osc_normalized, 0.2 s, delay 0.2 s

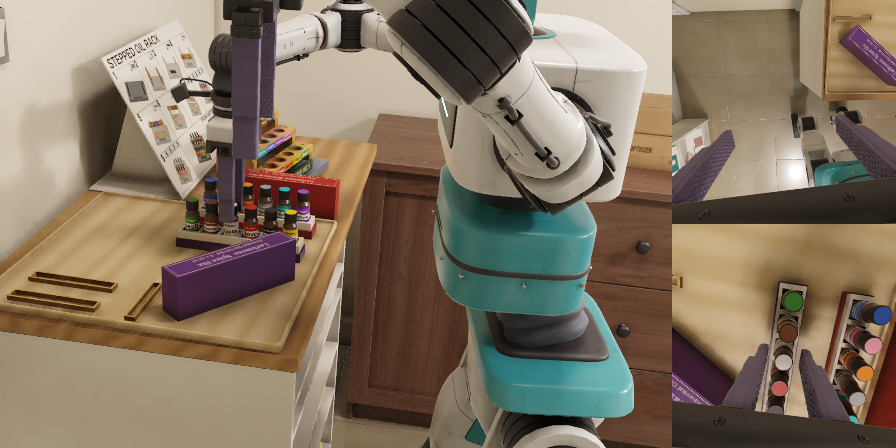R 461 -199 79, 1 0 -100, -14 -99 0, 40. L 370 239 368, 0 0 -100, 0 -100 0, 128. Base. Camera 267 1065 631, 1 -91 -41, -100 -4 6

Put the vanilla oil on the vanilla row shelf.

[0.000, 0.000, 0.000, 0.000, 0.000, 0.000, 0.87, 0.000, 0.000, 0.000, 0.000, 0.000, 0.000, -1.00, 0.000, 0.000, 0.000]
